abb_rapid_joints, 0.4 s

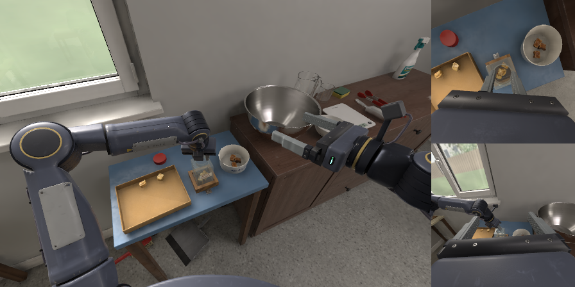R joints -14 -26 -15 126 60 36 91, 388 -167 427, 74 66 -16, 65 -75 -8, 110. L joints 14 50 57 95 104 -70 65, 534 62 154, 34 -1 -94, -2 -100 0, 34. Torso joints 450. Base. Camera 53 1 706, 71 1 -71, 2 -100 0
T_ROB_R: MoveAbsJ [-13.7,-26.1,-15.3,125.9,60.4,36.3,90.9], vmax, fine, tool0;
T_ROB_R: g_MoveTo 110.0;
T_ROB_L: MoveAbsJ [13.7,50.0,57.0,95.3,104.2,-69.9,65.3], vmax, fine, tool0;
T_ROB_L: g_MoveTo 33.6;
Set_torso [449.9];
Set_base [0.0,0.0,0.0];

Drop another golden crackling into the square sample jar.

T_ROB_L: MoveAbsJ [14.8,49.1,57.4,96.0,104.7,-69.8,65.3], vmax, fine, tool0;
Set_base [-0.1,0.0,0.0];
